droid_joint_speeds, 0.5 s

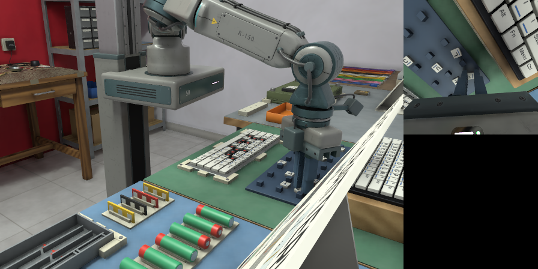R joints -120 -80 -118 62 -66 71 -56, 609 -375 24, 0 0 -100, 78 -63 0, 12. Torso joints 524. Base. Camera 712 -971 324, -45 83 -33, 88 48 1

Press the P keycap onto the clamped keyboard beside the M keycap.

[0.01, 0.01, 0.00, 0.01, 0.00, 0.00, 0.00, 1.00, 0.000, 0.000, 0.000, 0.000]
